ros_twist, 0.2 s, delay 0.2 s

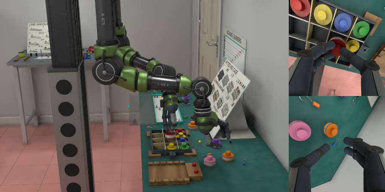R 486 -258 95, 57 23 -79, 60 54 59, 28, tips 0 -23 145, 12 22 147, -12 22 146. L 303 -109 84, 0 -1 -100, 25 -97 1, 9, tips 0 14 144, 12 -12 147, -12 -12 146. Base. Camera 173 -1568 721, 2 95 -32, 100 -3 -3

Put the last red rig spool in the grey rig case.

right_twist: {linear: {x: 0.019, y: 0.012, z: -0.016}, angular: {x: -0.44, y: 0.09, z: 1.06}}
right_gripper: {position: 0.028}
right_thumb: {thumb_x: 0.000, thumb_y: 0.000, thumb_z: 0.000}
right_index: {index_x: 0.000, index_y: 0.000, index_z: 0.000}
right_middle: {middle_x: 0.000, middle_y: 0.000, middle_z: 0.000}
left_twist: {linear: {x: 0.000, y: 0.000, z: 0.000}, angular: {x: 0.00, y: 0.00, z: 0.00}}
left_gripper: {position: 0.000}
left_thumb: {thumb_x: 0.000, thumb_y: 0.000, thumb_z: 0.000}
left_index: {index_x: 0.000, index_y: 0.000, index_z: 0.000}
left_middle: {middle_x: 0.000, middle_y: 0.000, middle_z: 0.000}
cmd_vel: {linear: {x: 0.000, y: 0.000}, angular: {z: 0.00}}
